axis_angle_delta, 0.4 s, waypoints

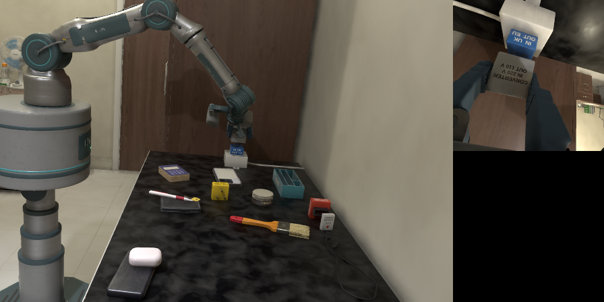R 687 102 944, -1 76 -65, -100 1 2, 62. Base. Camera 540 -1467 1309, 8 96 -27, 99 -6 10

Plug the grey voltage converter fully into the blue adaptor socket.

position: 0.0 -0.1 -0.6; rotation: 0.28 -0.95 -0.11 0.1; gripper: 5.2
base: 0.0 0.0 0.0
